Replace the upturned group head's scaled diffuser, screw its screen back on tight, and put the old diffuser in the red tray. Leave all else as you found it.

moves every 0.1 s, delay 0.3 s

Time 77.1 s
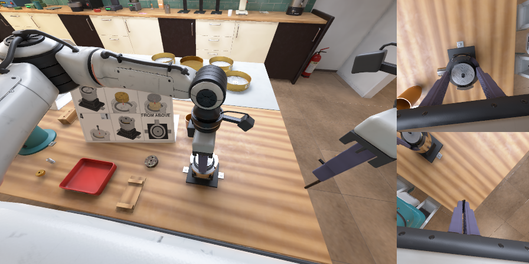C550 R565572277500600500594500535004e629520240 L504603303500600500484500401070e429529312 E510550

L500490500500498500460
L500492500500485500460
L500498500499471500460
L500500500499459500500
L500500500500452500460e501494499
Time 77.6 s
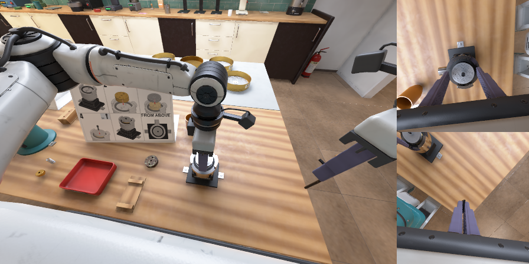C550 R565572277500600500594500535004e629520240 L504600303500600500485500401070e429528312 E510550

L500500500500450500479
L500500499500450500500
L500500500500450500500
L500500500500450500500e501493499
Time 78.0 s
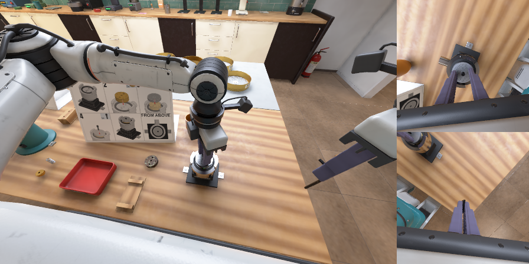C550 R565572277500600500594500535004e629520240 L504600303500600500542500409030e429526312 E510550

L500500500499449500500
L500500500500449500500
L500500500500450500500
L500500500500450500500e500494499
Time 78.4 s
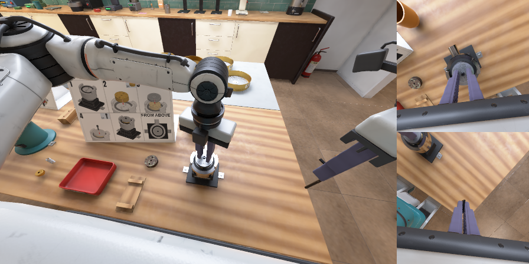C550 R565572278500600500594500535004e629520240 L504600303500600500593500464019e429524312 E510550

L500500500500449500500
L500500500500450500500
L500500500500456500500
L500500500500464499481e499495499
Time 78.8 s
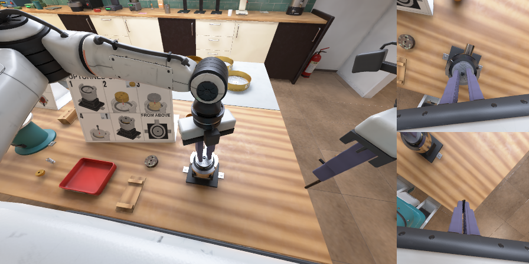C550 R565572277500600500594500535004e629520240 L504600303500600500595500530019e430522311 E510550

L500500500500479499500
L500500500500492500500
hold
hold
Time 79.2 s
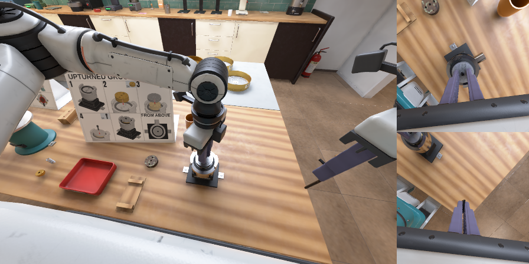C550 R565573277500600500594500535004e629520240 L504600303500600500548500588019e430521311 E510550

L500500500500500500500
hold
hold
L500500500500525500500
L500500500500550500500
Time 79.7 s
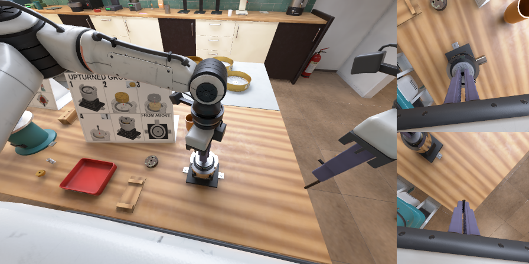C550 R565573277500600500594500535004e629520240 L504600303500600500541500591009e430520311 E510550

L500500500500557500500e498505501
L500500500500558500500
L500500500500558500500
L500500500500558500500e498505501
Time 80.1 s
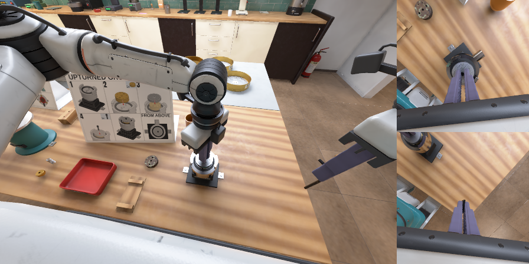C550 R565573277500600500594500535004e629520240 L504600303500600500564500577009e429522311 E510550

L500500500500559500500
L500500500500559500500
L500500500500558500500e501502500
L500500500500558500500
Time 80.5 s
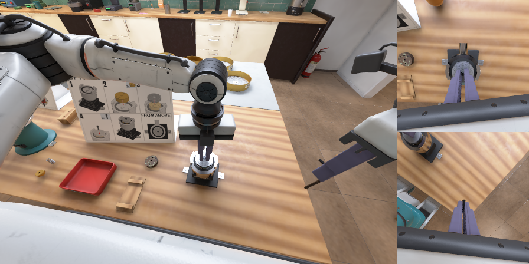C550 R565573277500600500594500535004e629520239 L504600303500600500599500489009e429524312 E510550

L500500500500558500500
L500500500500558500500
L500500500500559500500e498504501
L500500500500559500500
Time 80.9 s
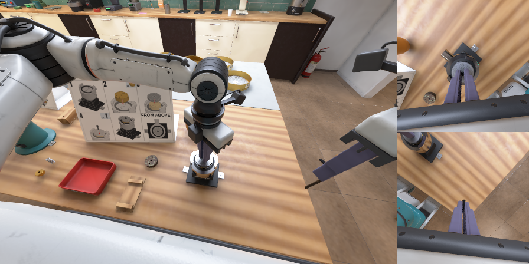C550 R565572277500600500594500535004e629520240 L504599303500600500553500415009e429526312 E510550

L500500500500558500500
L500500500500558500500e499501500
L500500500500558500500
L500500500500559500500
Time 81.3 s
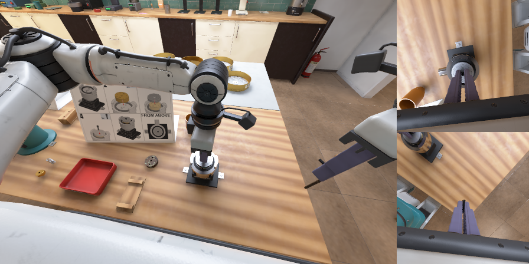C550 R565573278500600500594500535004e629520240 L504600303499600500467500406009e429529312 E510550

L500500500500559500500
L500500500500558500500e500501500
L500500500500558500500
L500500500500558500500
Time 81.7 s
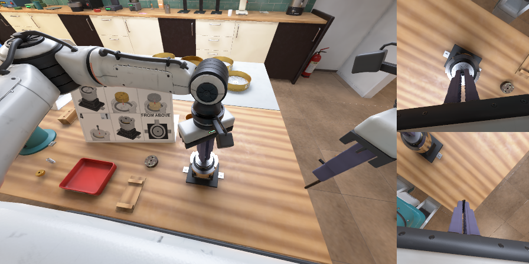C550 R565572277500600500594500535004e629520240 L504600303500600500406500466009e429530312 E510550

L500500500500558500500
L500500500500559500500e500501500
L500500500500559500500
L500500500500554500510
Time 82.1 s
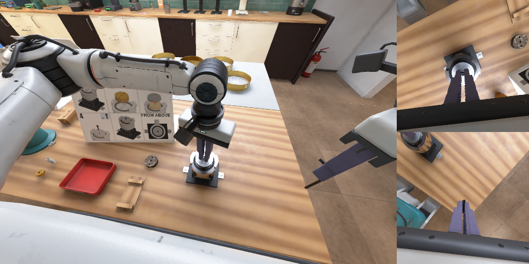C550 R565572277500600500594500535004e629520240 L504600303500600500409500542009e429532313 E510550

L500500500500534500500
L500500500500509500500
L500500500500479500500
L500500500500454500500e499496500
